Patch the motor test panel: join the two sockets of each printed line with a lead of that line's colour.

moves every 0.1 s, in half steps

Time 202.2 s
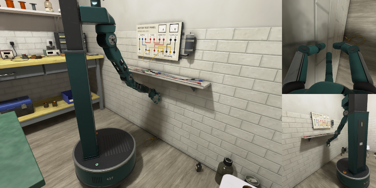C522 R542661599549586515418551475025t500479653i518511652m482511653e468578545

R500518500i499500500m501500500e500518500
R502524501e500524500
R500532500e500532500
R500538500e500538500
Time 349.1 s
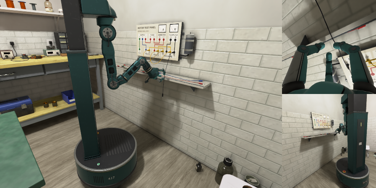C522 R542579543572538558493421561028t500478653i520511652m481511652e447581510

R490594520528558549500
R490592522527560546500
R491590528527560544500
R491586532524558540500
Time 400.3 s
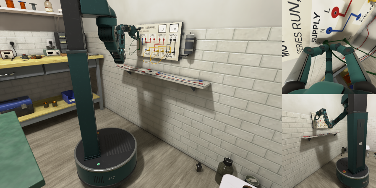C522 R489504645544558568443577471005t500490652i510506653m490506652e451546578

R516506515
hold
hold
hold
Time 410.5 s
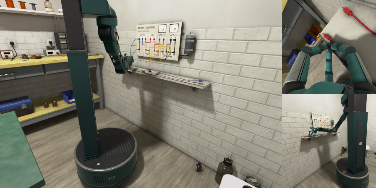C522 R436578665458563565560573468012t500487652i513507653m487507653e455564558

Rt500501499i497498498m503498498
Rt500502498i493496495m507496496
Rt500505497i489494493m510494493
Rt500506497i489493493m511494493
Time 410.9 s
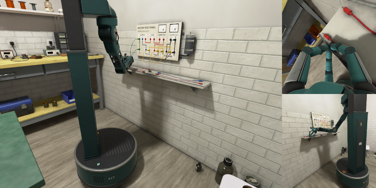C522 R436579665458563565560573468008t500490651i512507652m488507652e455564558

Rt500504498
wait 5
Rt500502499
hold
hold
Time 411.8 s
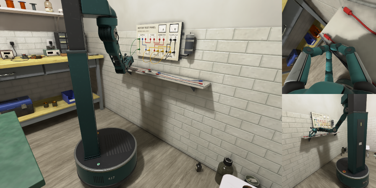C522 R436579665458563565560573468006t500492650i511507652m489507652e455564558

R500494500m511495494
R498486499501500498500m511495494
R498474499502502494500i489495494m511495494
R499462497506506487500i489495494m511495494
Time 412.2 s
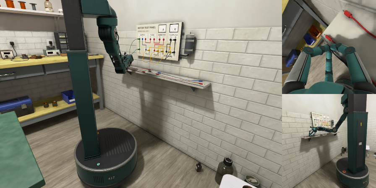C522 R436575665461564566562572468006t500492650i511507652m489507652e455564559

R504444498512514474500i489495494m511495494
R508428495519522464500i489495494m511495494
R514404490526528457500i488495494m511495494
R518388483529532452500i488495494m511495494
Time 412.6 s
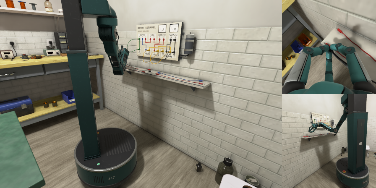C522 R439557664490559580574558466006t500492650i511507652m489507652e451567556

R520378477529532452500i488495494m511495494
R519376472522532455500i488495494m511495494
R520376470515532459500i488495494m511495494
R518374469507532464500i488495494m511495494
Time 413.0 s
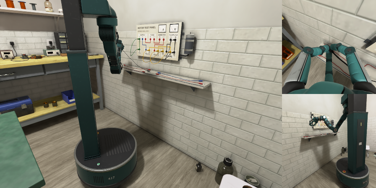C522 R444531658526544586581538455006t500492650i511507652m489507652e444565559

R516376468501534469500i488495494m511495494
R515376467498534475500i488495494m511495494
R511376464496532481500i488495494m511496494
R511376462497530486500i488495494m511496494
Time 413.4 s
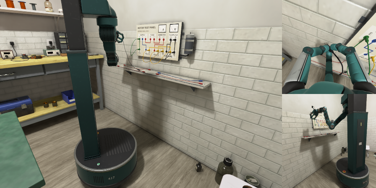C522 R448504650552539576574524437006t500492650i511507652m489507652e435551574

R512380455499530490500i488495494m512496494
R518390447500530493500i488495494m512495494
R530406436501534496500i488496494m512496494
R544426426501536498500i487496494m512496494
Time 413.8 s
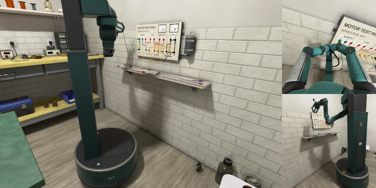C522 R453482638570536561558522421006t500492650i511507652m489507652e425532584

R557460420501540503500i487496494m512496494
R568492418499544504500i487496494m512496494
R576522416497544505500i487496493m512496494
R580542418496544507500i487496493m512496494
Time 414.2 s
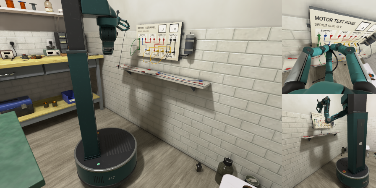C522 R468482619584540538531522408006t500492650i511506652m488507652e423528586

R581552419496542507500i487496493m512496494
R585554421499542504500i488496494m512496494
R589550422501542503500i488496494m512496494
R592542424503542502500i488496494m512496494
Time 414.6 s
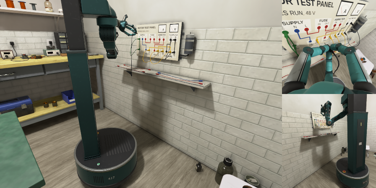C522 R486492602590543511501523403006t500492650i511506652m488507652e433536584

R596532426508540503500i488496494m512496494
R601526430511538502500i488496494m512496494
R606520436513534502500t500501499i487496494m512496494
R610520441516532501500i487496494m512496494
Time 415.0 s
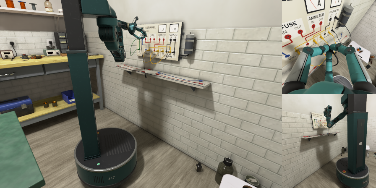C522 R508498587589544491475531408006t500491650i511506652m488507652e450543580

R612524449519524500500i487496494m512496494
R613532459520516499500i487496493m512496494
R610546471522504500500i487496493m512496494
R601562485525492502500i487496493m512496494
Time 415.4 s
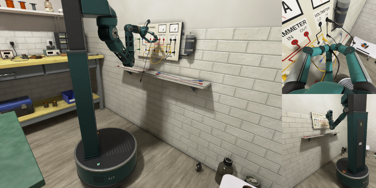C522 R532506579588547490467544417006t500491650i511506652m488507652e471551568

R584578500527480506500i487497494m512496494
R563588510528472509500i487497494m512496494
R540586516528472511500i487497494m512496494
R525572516524476511500i487497494m512496494
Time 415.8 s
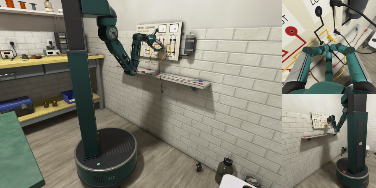C522 R544522581585552512476557422007t500491650i511506652m488507652e477565546

R519550515516484508500t500501500i487497494m512496494
R517530511i487497494m512496494
R509512508t500503498
Rt500504498
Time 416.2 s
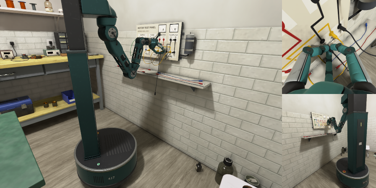C522 R547530583582554521479562424006t500491650i511506652m488507652e475569539

R500500500
hold
hold
hold
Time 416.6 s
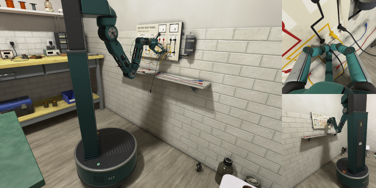C522 R547530583582554521479562424006t500492649i511506652m488507652e475569539

hold
hold
hold
hold
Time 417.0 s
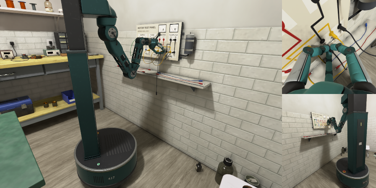C522 R547530583582554521479562424006t500492649i511506652m488507652e475569539

hold
hold
hold
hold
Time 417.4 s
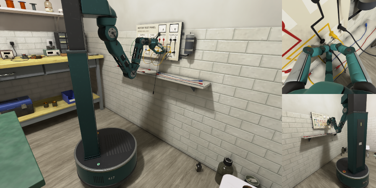C522 R547530583582554521479562424006t500492649i511506652m488507652e475569539

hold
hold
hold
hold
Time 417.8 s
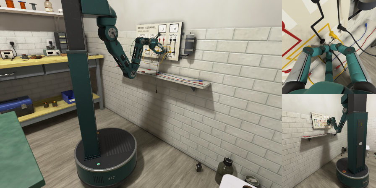C522 R547530583582554521479562424006t500492649i511506652m488507652e475569539

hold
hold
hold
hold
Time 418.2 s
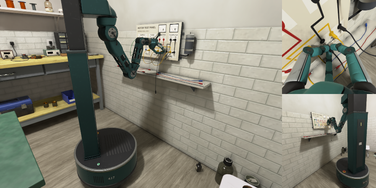C522 R547530583582554521479562424006t500492649i511506652m488507652e475569539

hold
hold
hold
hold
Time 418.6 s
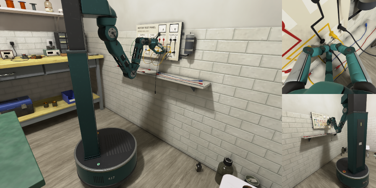C522 R547530583582554521479562424006t500492649i511506652m488507652e475569539

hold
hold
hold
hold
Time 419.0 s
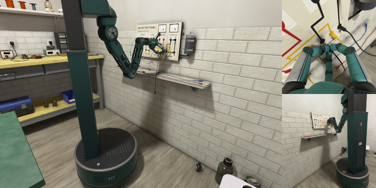C522 R547530583582554521479562424006t500492649i511506652m488507652e475569539

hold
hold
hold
R504496505498496503500
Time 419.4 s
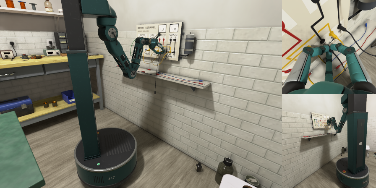C522 R547530583582554521479562424006t500492649i511506652m488507652e475569539

R508494510497492505500
R508496510
R507498507499498502500
R506500506
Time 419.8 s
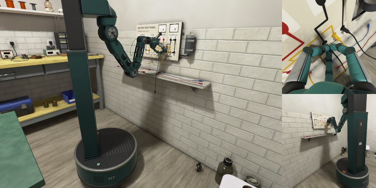C522 R549529585579556523480560422006t500492649i511506652m488507652e479567540

R505502503
hold
R505502503
hold
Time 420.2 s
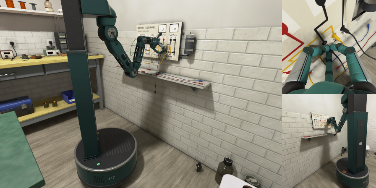C522 R549529585579556523480560422006t500493649i511506652m488507652e479567540

hold
R498500499
R495500497
R494504498
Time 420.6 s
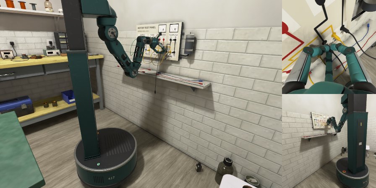C522 R549529585579556523480560422006t500492649i511506652m488507652e479567540

R496504502
R499502504
R504502505
R507502504
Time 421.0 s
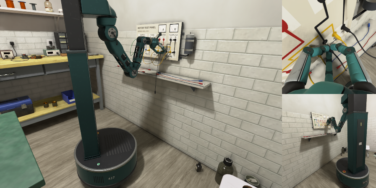C522 R549530586579556523480560422006t500492649i511506652m488507652e478567540

R507502504
hold
hold
hold
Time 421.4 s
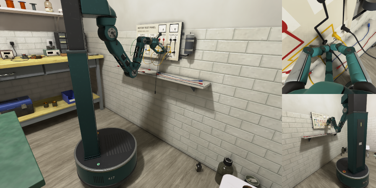C522 R549530586579556523480560422006t500493649i511506652m488507652e478567540

R500500500
R498500496
R499496494
R502490497
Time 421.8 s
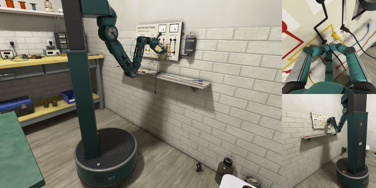C522 R548529585579556523480560422006t500492649i511506652m488507652e478567540

R504490501
R505496503
R507500504
R507502504
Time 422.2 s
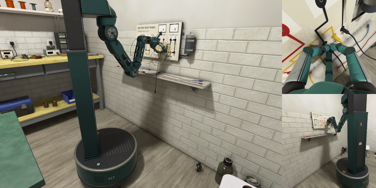C522 R549528585579556523480560422006t500493649i511506652m488507652e479566540

hold
R506502506
hold
hold
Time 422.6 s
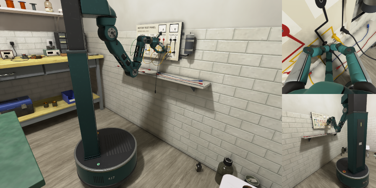C522 R549528585579556523480560422006t500493649i511506652m488507652e479566540

R502502501
R497500498
R494502501
R494502506
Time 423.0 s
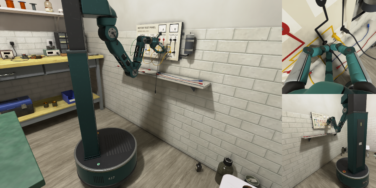C522 R549529585579556523480560422006t500492649i511506652m488507652e479567540

R496500507
R501500506
R506500506
R508502505
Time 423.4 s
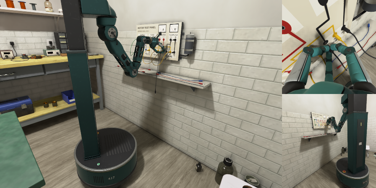C522 R548528586579556523480560422006t500493649i511506652m488507652e479567541

hold
R506502506
hold
hold
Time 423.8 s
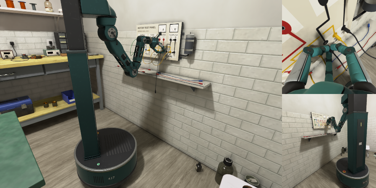C522 R548529586579556523480560422006t500493649i511506652m488507652e479567541

hold
hold
R502502501
R498502496
R502504494
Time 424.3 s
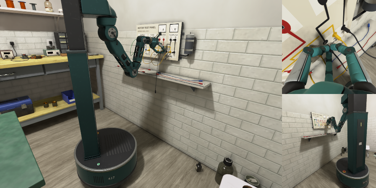C522 R548529586579556523480560422006t500493649i511506652m488507652e478567541

R507504493
R507502497
R506502502
R507502504
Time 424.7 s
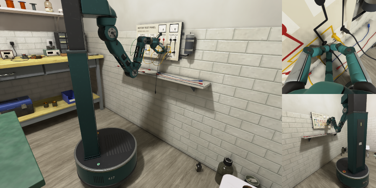C522 R550529585579556523480560422006t500493649i511506652m488507652e479567540

R507502504
hold
hold
hold
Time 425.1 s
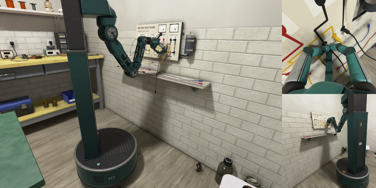C522 R550529586579556523480560422006t500493649i511506652m488507652e479567540

hold
hold
R506500506
R507500507
R509502508
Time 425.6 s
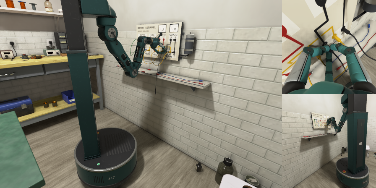C522 R550529586579556523480560422005t500493649i511506652m488507652e479567540

hold
R507502507
hold
hold
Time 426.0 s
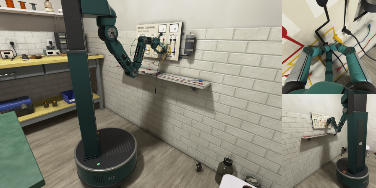C522 R551529586579556523480560422005t500493649i511506652m488507652e479567540

hold
hold
R504500505502498497500
R503500507506496494500
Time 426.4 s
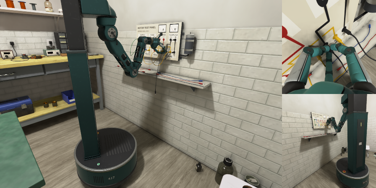C522 R551529587580555524481560423005t500493649i511506652m488507652e479567540

R503500507505496496500
hold
hold
hold
R502498504
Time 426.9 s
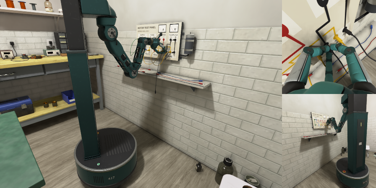C522 R551529587580554526483562423005t500493649i511506652m488507652e478568539

R499498502t500498501i493496496m508496496
Rt500493503i499500499m501499499
R498496503t500490503i504502500m497502500
R496494502501498498500i504502500m496502500
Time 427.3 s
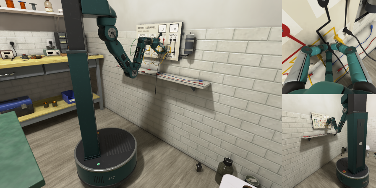C522 R550529587580554527484562424014t500485652i514508652m486508652e478568539

R496496499502496497500
R491504492502494497500
R487508484505492496500t500499500m498501500
R491510485505494496500
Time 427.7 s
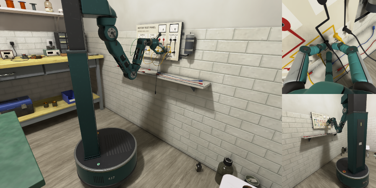C522 R549529586580551531488564424019t500483652i516509652m484509652e476570536

R500510488502496497500
R502506497501496498500m500500501
R503502499
Rm501499500
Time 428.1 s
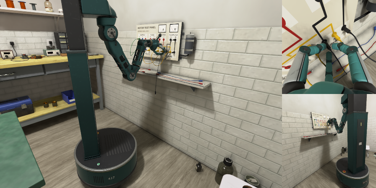C522 R549530584580549534491565425020t500482652i516509652m484509653e475571533

Rt500502500i498499500m503498499
Rt500504500i496498500m505497499
Rt500504500m504498500
Rt500504500i496498500m504498500
